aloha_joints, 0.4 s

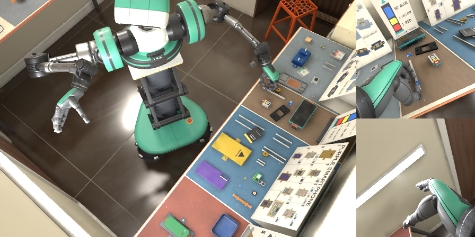R joints 30 98 14 135 52 -102 155, 437 -415 469, 92 -8 -38, -14 -98 -12, 96, tips 15 -12 123, 21 106 124, 4 106 125, -13 107 122, -28 104 102. L joints -43 40 46 117 55 -51 25, 337 511 14, 13 -21 -97, -86 -52 0, 10, tips 17 -29 106, 18 -65 108, 6 -44 74, -10 -40 66, -22 -39 59. Torso joints 246. Base. Camera 1095 -160 1461, -47 10 -88, 35 93 -8
[-0.748, 0.696, 0.795, 2.050, 0.965, -0.897, 0.443, 0.11, 0.017, -0.029, 0.106, 0.018, -0.065, 0.108, 0.006, -0.044, 0.074, -0.010, -0.040, 0.066, -0.022, -0.039, 0.059, 0.531, 1.705, 0.237, 2.353, 0.910, -1.781, 2.702, 1.00, 0.015, -0.012, 0.123, 0.021, 0.106, 0.124, 0.004, 0.106, 0.125, -0.013, 0.107, 0.122, -0.028, 0.104, 0.102, 0.246, 0.000, 0.000, 0.000]

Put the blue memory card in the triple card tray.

[-0.737, 0.689, 0.760, 2.032, 0.942, -0.871, 0.442, 0.10, 0.017, -0.029, 0.106, 0.017, -0.065, 0.108, 0.006, -0.044, 0.074, -0.010, -0.040, 0.066, -0.021, -0.039, 0.059, 0.530, 1.707, 0.238, 2.353, 0.911, -1.780, 2.703, 1.00, 0.015, -0.012, 0.123, 0.021, 0.106, 0.124, 0.004, 0.106, 0.125, -0.013, 0.107, 0.122, -0.028, 0.104, 0.102, 0.246, 0.000, 0.000, 0.000]
